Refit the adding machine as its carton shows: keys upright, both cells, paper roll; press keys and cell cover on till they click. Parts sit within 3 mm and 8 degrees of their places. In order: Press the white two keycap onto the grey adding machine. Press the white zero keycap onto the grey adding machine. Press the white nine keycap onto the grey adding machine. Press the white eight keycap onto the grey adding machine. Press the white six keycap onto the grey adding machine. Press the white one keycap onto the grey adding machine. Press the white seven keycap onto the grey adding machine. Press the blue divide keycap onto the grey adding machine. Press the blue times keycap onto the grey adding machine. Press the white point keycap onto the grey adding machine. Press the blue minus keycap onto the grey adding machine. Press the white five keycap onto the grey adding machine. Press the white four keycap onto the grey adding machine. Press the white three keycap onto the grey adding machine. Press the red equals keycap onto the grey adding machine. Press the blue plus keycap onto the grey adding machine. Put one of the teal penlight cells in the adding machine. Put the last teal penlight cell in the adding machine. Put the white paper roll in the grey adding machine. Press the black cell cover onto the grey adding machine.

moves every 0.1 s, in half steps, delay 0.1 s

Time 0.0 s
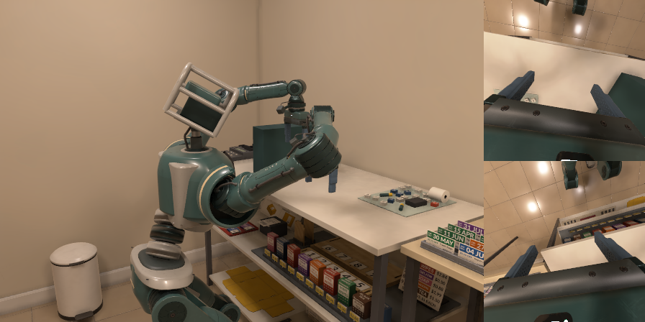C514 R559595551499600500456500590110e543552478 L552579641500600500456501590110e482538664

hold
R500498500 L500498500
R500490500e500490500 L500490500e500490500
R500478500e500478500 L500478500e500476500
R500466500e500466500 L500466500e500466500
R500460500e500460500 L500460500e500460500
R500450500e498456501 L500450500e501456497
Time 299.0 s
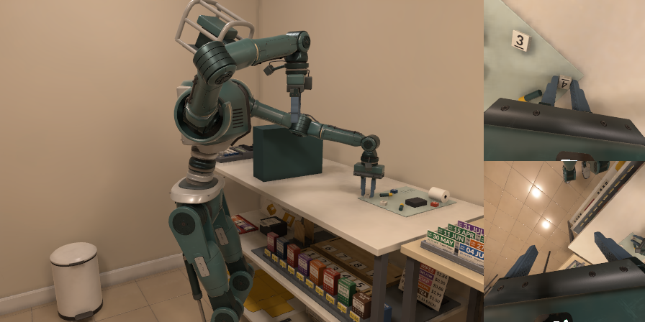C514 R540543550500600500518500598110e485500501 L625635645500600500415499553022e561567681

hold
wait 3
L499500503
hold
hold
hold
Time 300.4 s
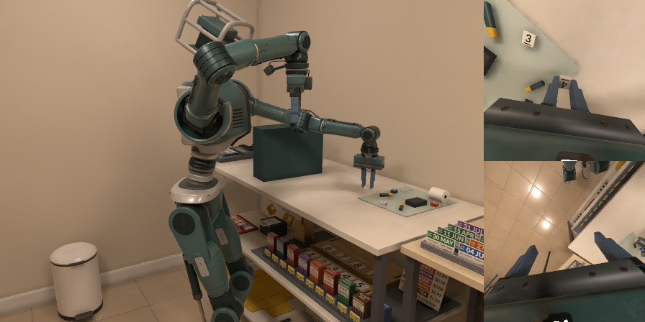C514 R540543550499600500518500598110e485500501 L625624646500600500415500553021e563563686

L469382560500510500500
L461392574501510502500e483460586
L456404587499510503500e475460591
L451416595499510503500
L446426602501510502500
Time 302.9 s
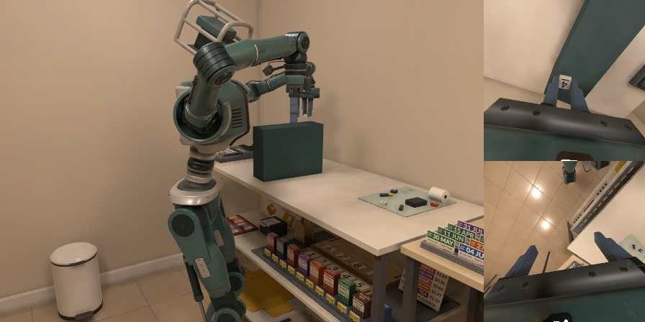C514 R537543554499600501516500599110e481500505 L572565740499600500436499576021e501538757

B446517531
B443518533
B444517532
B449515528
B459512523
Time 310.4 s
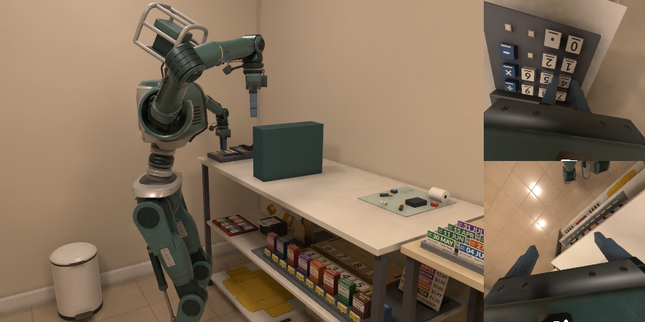C514 R509542583499600500501500600110e463500525 L468626838500600501450499587024e434540778

L520432476498506501500
L536418456500510500506e447486495
L549414439500514500500e454488494
L559418428500514500500e467488492
L565426419500514500500e486488497
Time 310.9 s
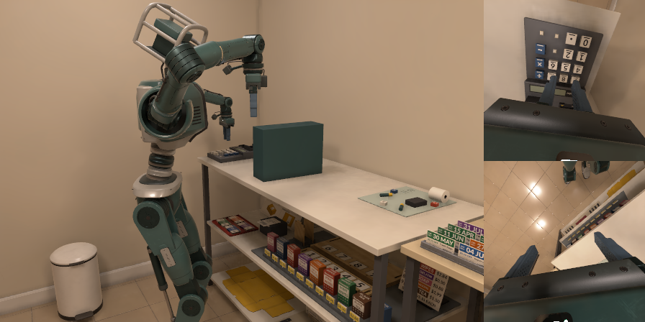C514 R509542583499600500501500600110e463500524 L477607827500600501458499591030e423535776

L567432415498514501500
L568436412498514501500
L571440413497512499500
L571442410499512498500
L571444410500514500500
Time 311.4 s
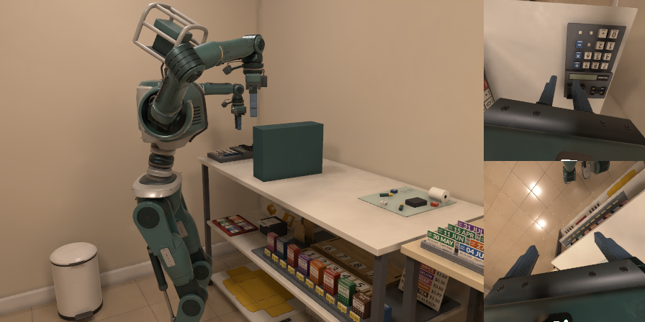C514 R509542583499600500501500600110e463500525 L495589804500600501469499595030e427535777

L571446410498514501500
L573448409498514501500
L573450409500514500500
L573450409499514498500
L573450409499512498500
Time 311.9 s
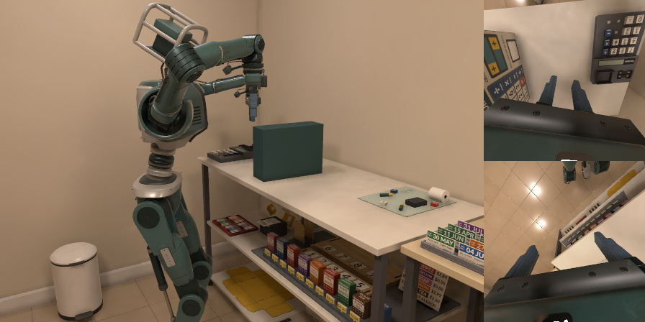C514 R509542583499600500501500600110e463500525 L513576783500600501480499598030e440538778

L571454413500512500500e593504486
L559464428500514500500e579498483
Re498498501 L542474450498514501500e554496485
L522488474
hold
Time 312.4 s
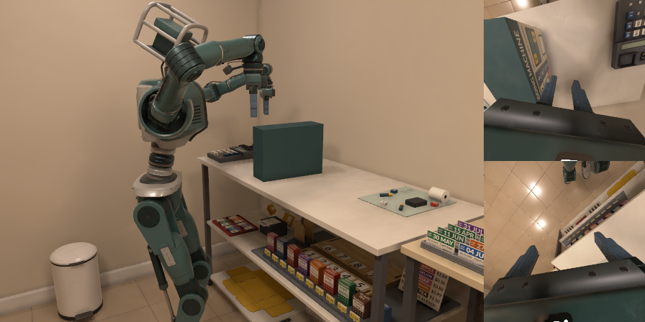C514 R509543583499600500501500600110e463499524 L529565762500600501492499600030e461539774

L500502500499500498500
hold
hold
B501500499
L500500500 B507498493
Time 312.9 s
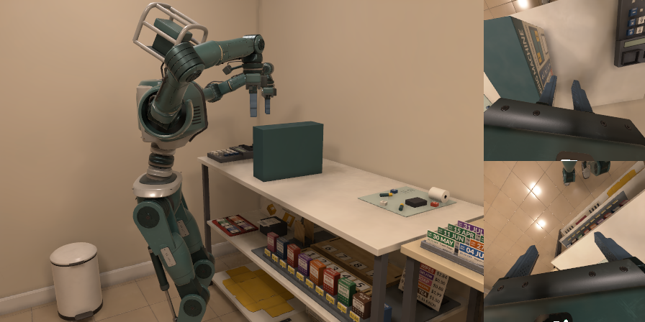C514 R509542583500600500501500600110e463499525 L530565761500600500493500600030e462539774

B519493482
B533488469
B544484458
B552481450
B557479445
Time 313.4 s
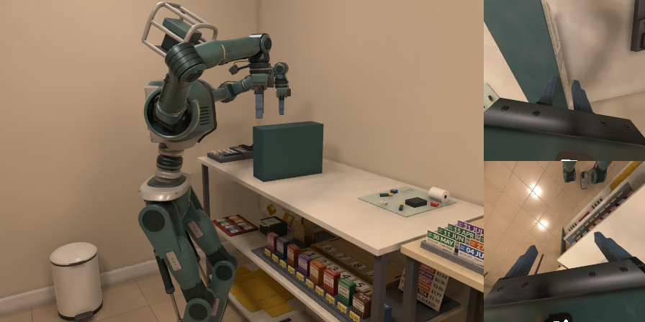C514 R516542572500600500509500600110e465499517 L551565748500600500502500600030e485539765

B558478443
B556479446
B550481451
B541485459
B530489470
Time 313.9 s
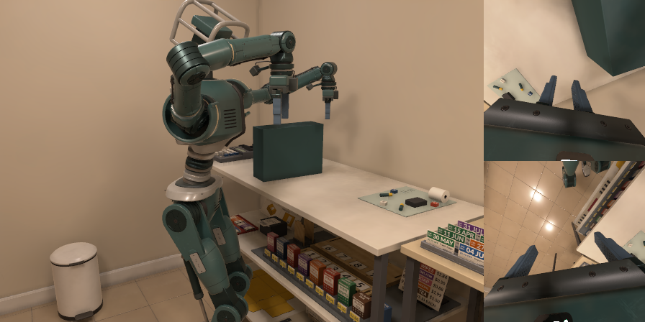C514 R530543542499600501529500596110e468499498 L599565707500600500521500598030e537539738

B517494484
hold
hold
hold
hold
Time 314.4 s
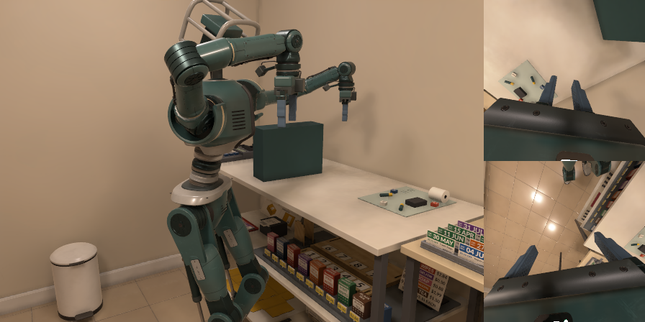C514 R532542533500600500534500594110e468499493 L610565694500600500527500596030e550539728

hold
hold
hold
L508514476500506500500
L517530449500512500500
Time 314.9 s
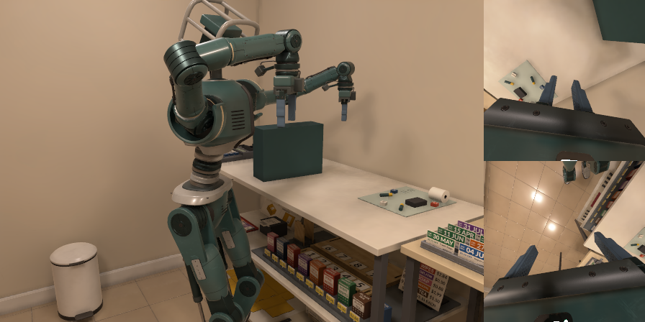C514 R531542533500600500534500594110e468499493 L610565694500600500527500596030e551539728

L527550419500516500500
L533560402500516500500
L536568392500514500500
L537570389500514500500
L538572391499514498500
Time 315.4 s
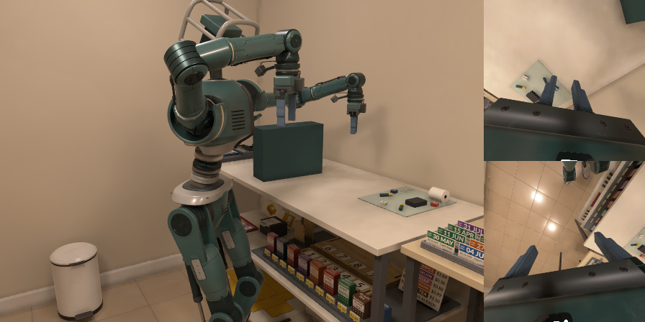C514 R532543533500600500534500594110e468499493 L619580670500600500540500592030e564545714

L538572391499514498500
L536576392500514500500e544524416
L536578395500516500500
L537582397499516498500
L534586400499514498500
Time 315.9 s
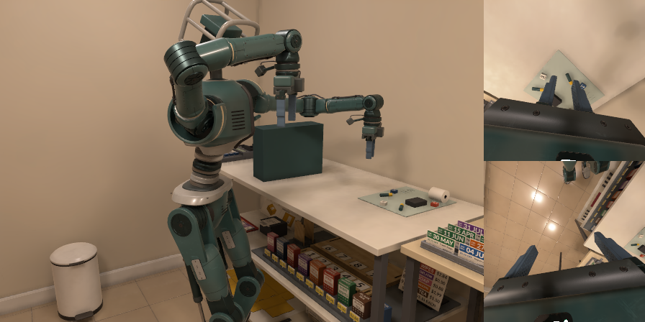C514 R532543533500600500534500594110e468500493 L627598644499600501551500586030e574550695

L531588414499514498500
L525586430499516498500
L516576457499516498500
L509560480499514498500
L505534497499510498500
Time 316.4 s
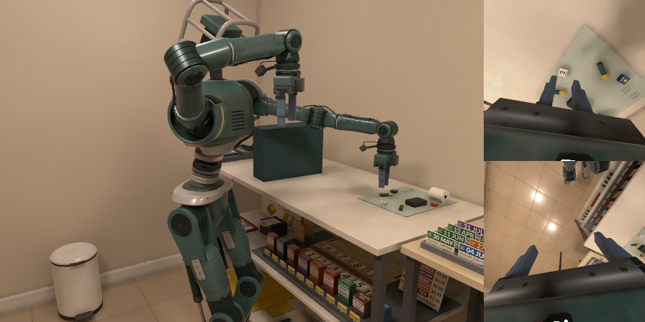C514 R532543533500600500534500594110e468499493 L634620624499600500563500578030e577559672

L503516501
L501504502500502500500
L500500500
hold
hold
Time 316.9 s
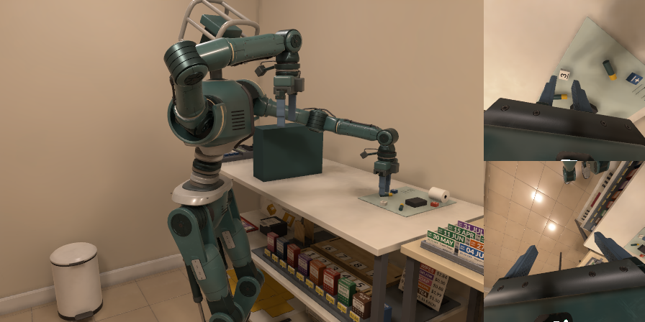C514 R532543533500600500534500594110e468500493 L635625623500600500567500575030e577561670

hold
hold
hold
L499500503
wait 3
L500518500
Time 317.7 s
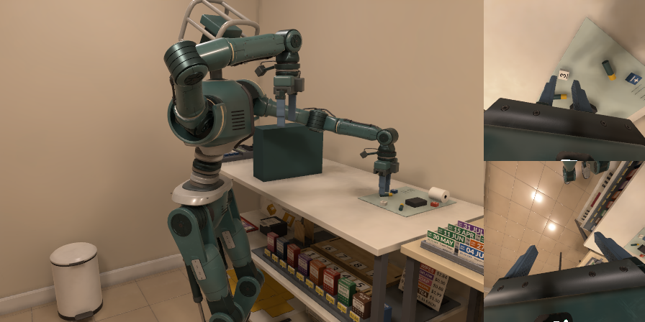C514 R532543533500600500534500594110e468500493 L635625624500600500566500575030e577561670

L500534500
L500540500
L502534499
L501526497
L499518498
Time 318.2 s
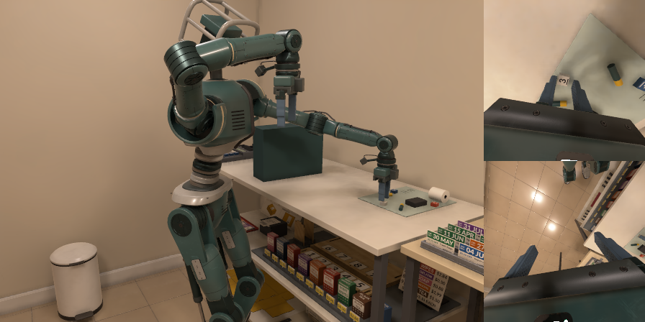C514 R532543533500600500534500594110e468500493 L635632624500600500566500575030e576564668

L500510500
L501506502
hold
hold
L499498498499500498482
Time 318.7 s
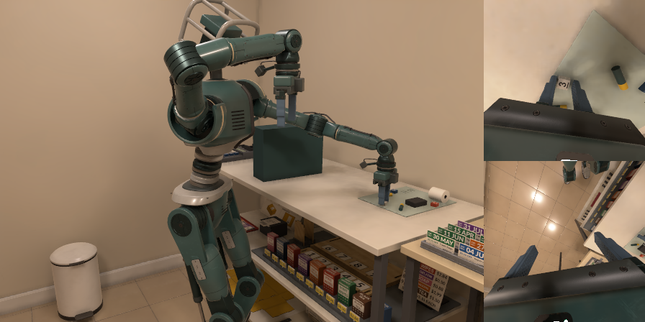C514 R532543533500600500534500594110e468500493 L635635624500600500566500575030e575565667

hold
hold
hold
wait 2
L501488502
L499470503e509480511
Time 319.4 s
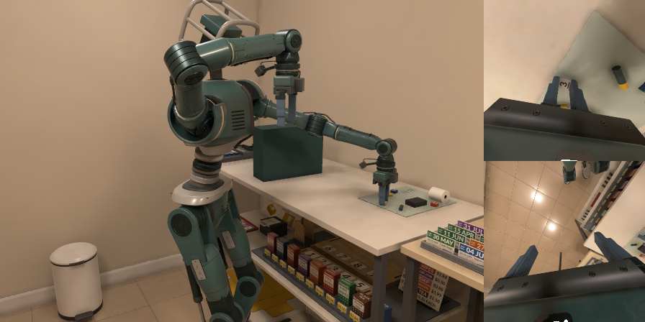C514 R532543533500600500534500594110e468500493 L635635623500600500566500575021e575566667

L496442509
L489422521501496502500
L482410542501484502500
L471408563500472500500
L465414579498464501500
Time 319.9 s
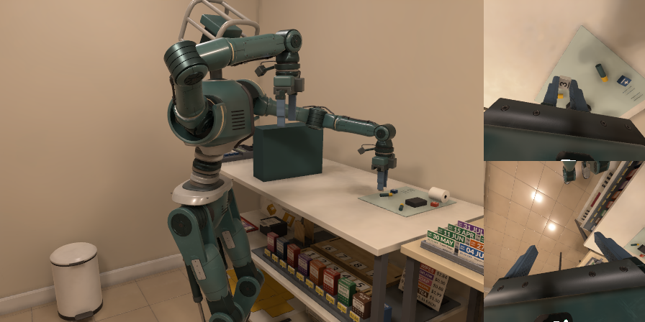C514 R532543533500600500534500594110e468499493 L633619628501600500563500578021e577559678

L461420584499462503500
L459426589501462502500
L459432592501462502500
L458436595499462503500e459468585
L456438596499462503500
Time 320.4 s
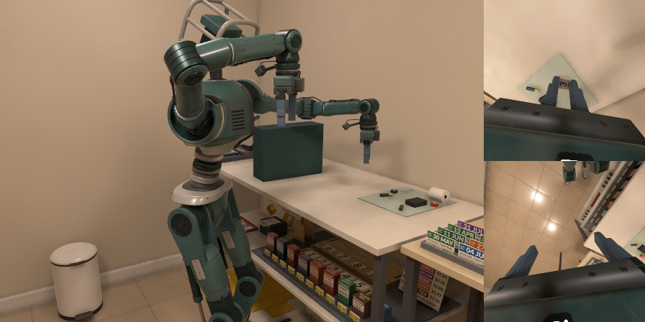C514 R532543533500600500534500594110e468499493 L623598650501600500533500594021e570552703

L456442599501464502500
L456444599500464500500
L454444600500462500500
L454446600501462502500
L455446601499462503500
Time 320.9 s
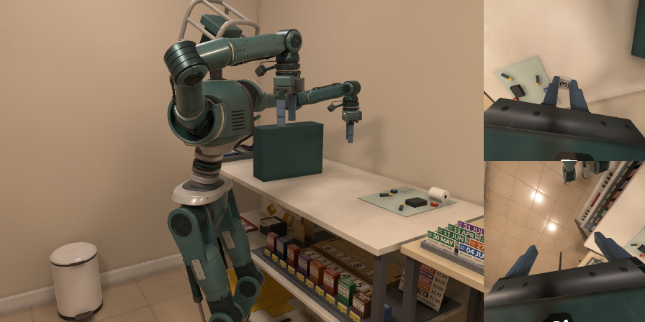C514 R532543533500600500534500594110e468499493 L611582676501600500500500600021e555544724

L457448600499464503500
L455450601500464500500
L457452598500464500500
L463462580501462502500
L475472558501464502500
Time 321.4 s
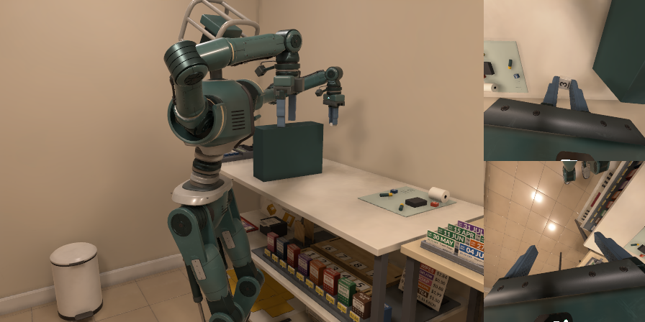C514 R532543533500600500534500594110e468499493 L599568703501600499466501594021e536538737

L488486529501478502500
L496496509
hold
hold
hold
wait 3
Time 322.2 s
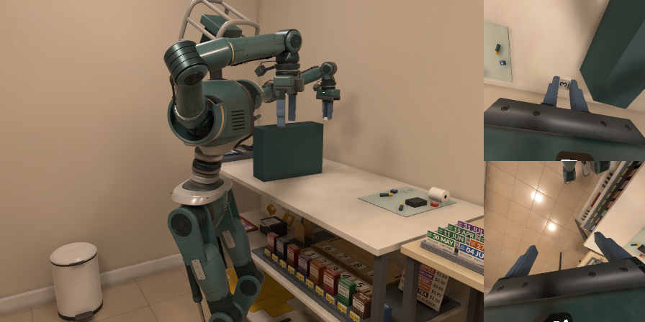C514 R532543533500600500534500594110e468499493 L595565711500600500451500587021e532537739

B496500504
B487500517
L498500501 B474499534
L495500503499500498500 B461498550
B452497560
L496498500 B448496566
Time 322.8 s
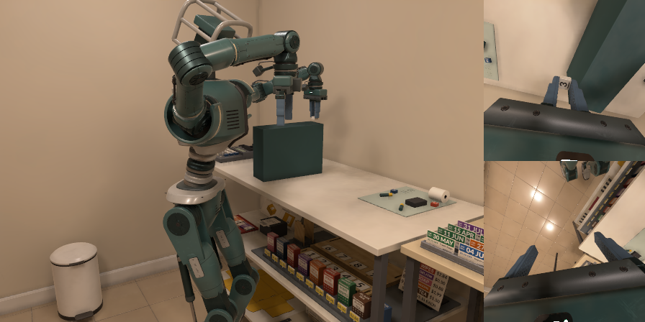C514 R529543544499600500523500597110e471499498 L572565727500600500441500581021e500537750

B450496565
B455497558
B464498546
B476499531
B491499513
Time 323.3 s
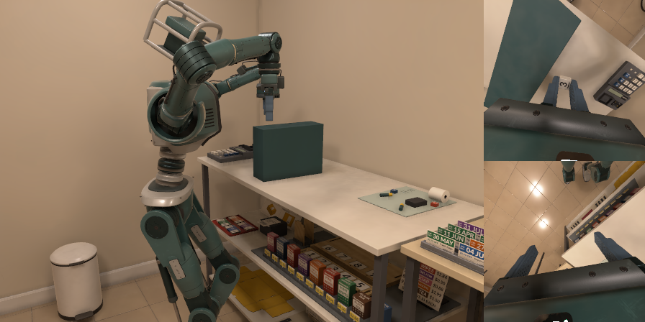C514 R520542562500600500504500600110e472499505 L526565750501600500427501568021e457537758

hold
hold
hold
hold
hold
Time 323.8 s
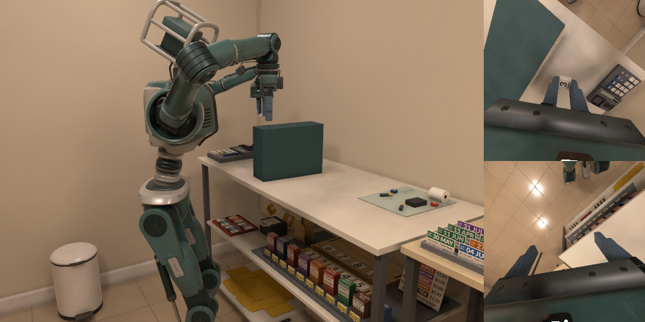C514 R520543563499600500502500600110e473499505 L522565752500600500425500567021e453537758

hold
hold
hold
L482512521500484500500
L466528543500470500500
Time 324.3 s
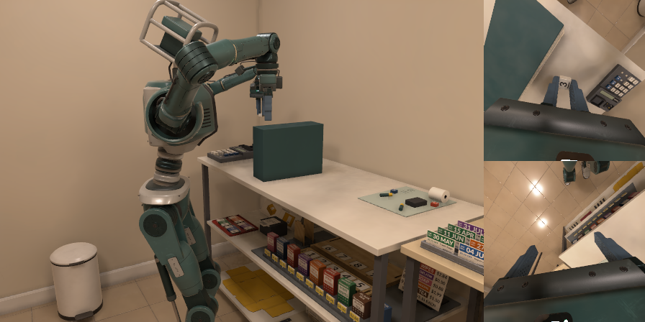C514 R520543564499600500502500600110e473499505 L522565752500600500425500566021e452537758

L449542565500464500500
L440548578500464500500
L435552584500462500500
L433554585500462500500
L435556584500462500500
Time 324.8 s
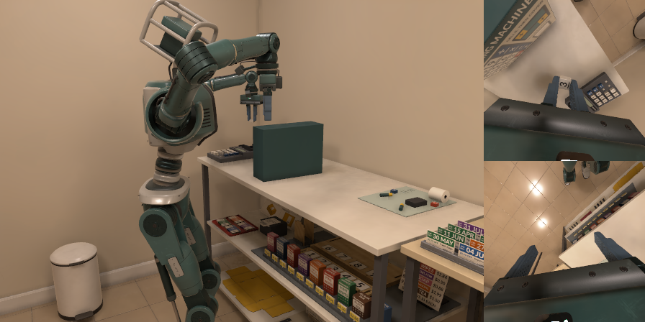C514 R520543564499600500501500600110e473499505 L508576769500600500408500540021e436533757

L435556584500464500500e458496489
L436558583501464502500
L436558583503464501500
L436560583503462501500
L438562582500464500500
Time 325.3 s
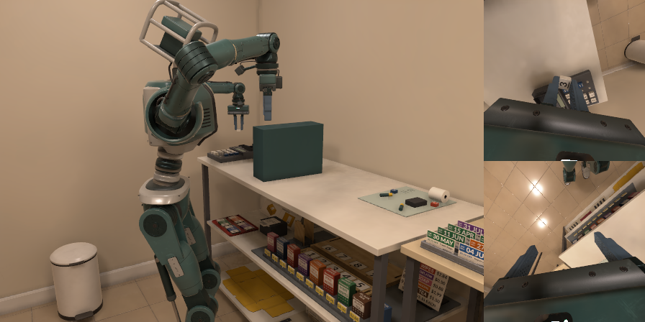C514 R520543564499600500502500600110e473499505 L489593794500600500400500503021e425531755

L439566579500464500500
L440570578502464499500
L444576573503462501500
L449578565501462502500
L465574546500464500500
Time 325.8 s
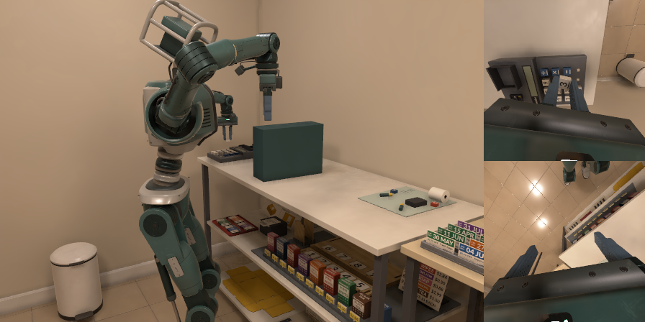C514 R519543564500600500501500600110e473499505 L473611814499600500405500469021e432535757

L481562526502466499500
L492540510503478501500
L498520501500490500500
L500508500
L502504499
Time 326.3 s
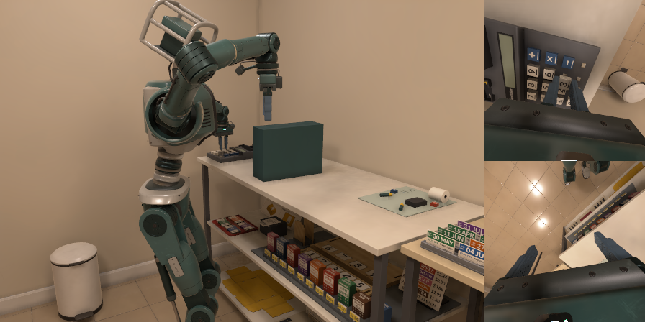C514 R520543564500600500502500600110e473499505 L469623819500600501413500450021e437538758

L502502499500500500500
hold
hold
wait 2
L500508500
L497518499
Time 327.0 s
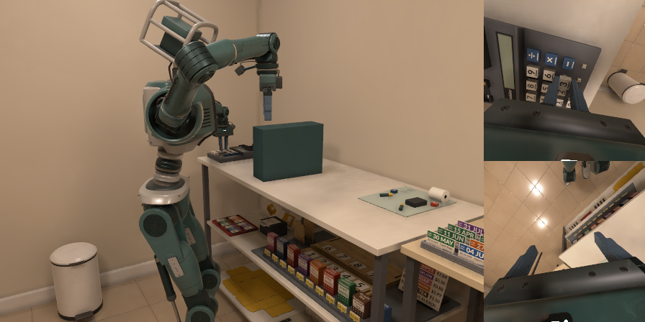C514 R520543564499600500501500600110e473499505 L469623819500600501413500450021e438538758

L497522499
L498518501501500502500
L500518500
L502520499
L499524498498502501500
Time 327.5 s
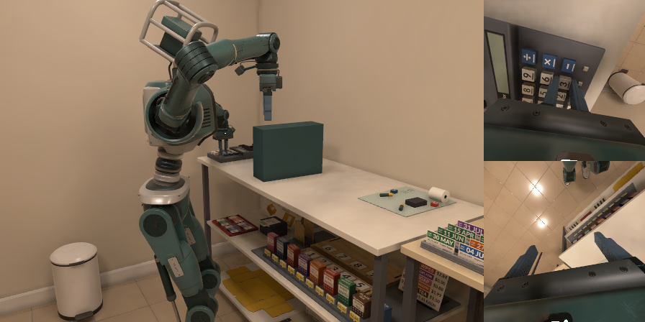C514 R520543563500600500501500600110e473499505 L469628819499600501413500450021e440539758

L499530498
L497526499
L497528499498500501500
hold
hold
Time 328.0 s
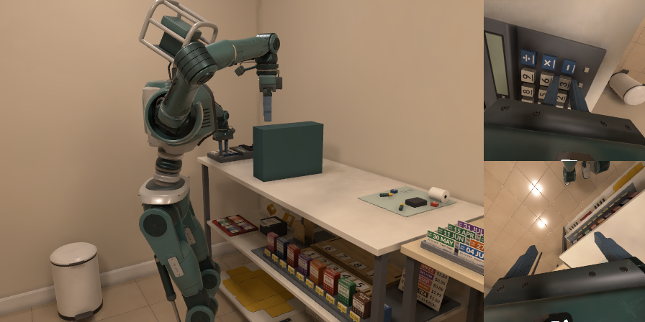C514 R519543562500600501502499600110e473499505 L469629819500600501413500450021e443540758

L499514498
L499502498498502501510
L500500500498502501503
hold
L503498501
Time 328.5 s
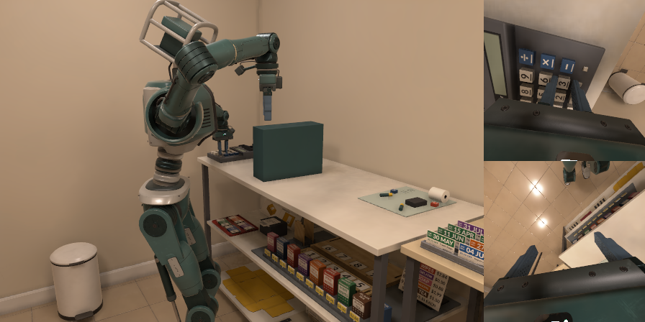C514 R519543564500600500501500600110e473500505 L469629819499600500413499451024e441540758

hold
hold
hold
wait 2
L500492500
L500482500
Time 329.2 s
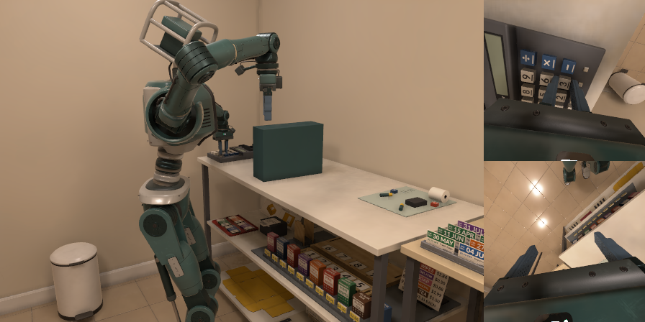C514 R520542564499600500502500600110e473499505 L469628819499600500413499451024e441539758

L503466498e475494497
L508450490e464492495
L523432476500506500500
L537418460500512500506
L551414446500516500500
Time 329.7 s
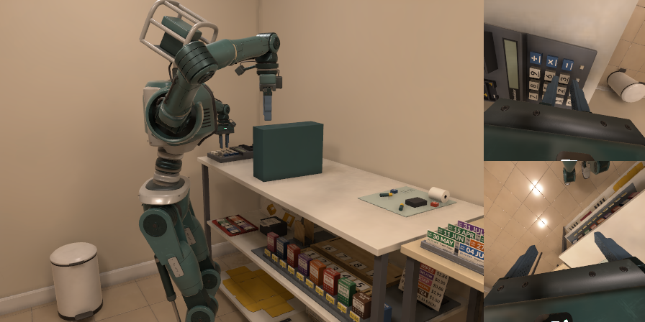C514 R519542564499600500502500600110e473499505 L472616815499600500411499453024e431535757

L559420437500516500500
L565428431500516500500
L567434427498516501500
L569438426497516499500
L572440424499516498500
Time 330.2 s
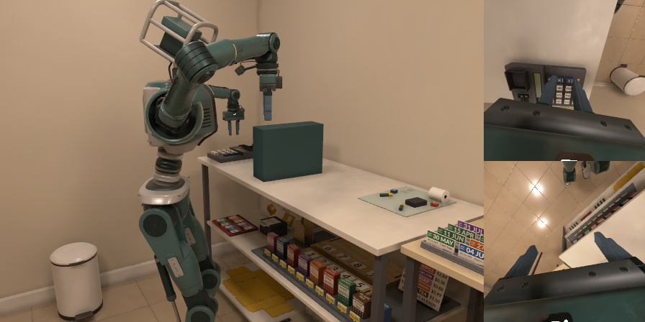C514 R520542564499600500502500600110e473499505 L487597800499600501406499465030e428532756

L572442424500516500500
L573444421498516501500
L571448422498516501500
L574448423499516498500
L576450422499516498500
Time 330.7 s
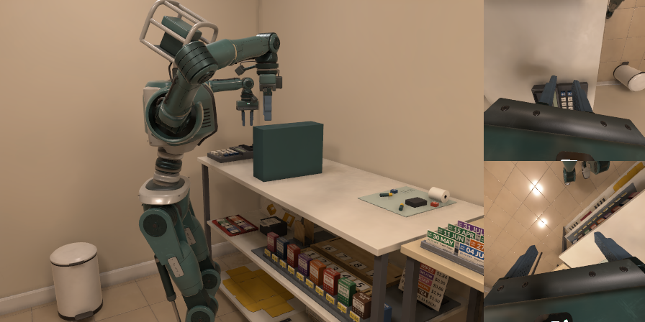C514 R520543564499600500501500600110e473499505 L506581779499600501402499480030e435533757

L575450420500516500500
L575452420500516500500
L572454424499516498500
L559462437497516499500
L542474455498514501500
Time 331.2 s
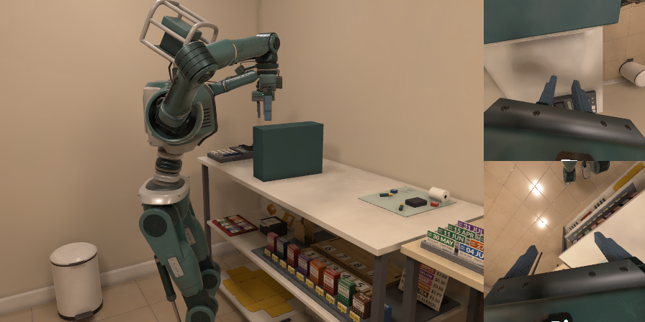C514 R520543564499600500502500600110e473499505 L528567757500600500400500496030e459539758

L523486476500510500500
hold
L500500500
hold
hold
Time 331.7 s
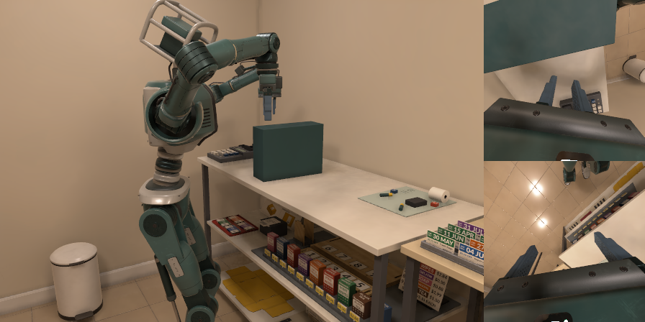C514 R519542564500600500501500600110e473499505 L532564752500600500400500502030e464539757

hold
hold
L501502502
hold
L502500499
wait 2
